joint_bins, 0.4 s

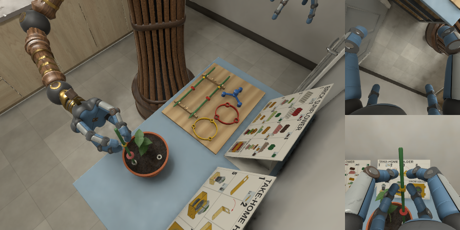R joints 68 58 -89 92 -36 18 -129, 872 -264 333, 76 65 1, 45 -52 -73, 34, tips 0 -27 179, 26 0 179, 0 27 179, -27 0 179. L joints -66 -66 104 130 80 -115 123, 331 601 294, 0 -1 -100, 37 -93 1, 195, tips 0 110 179, 110 0 179, 0 -110 179, -110 0 179. Torso joints 401. Base. Camera 1127 -158 859, -50 10 -86, 21 98 0

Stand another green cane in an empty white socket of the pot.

148 130 115 146 125 128 133 43 128 128 128 128 128 128 128 128 128 128 128 128 128 128 128 128 128 128 128 255 128 128 128 128 128 128 128 128 128 128 128 128 128 128 128 128
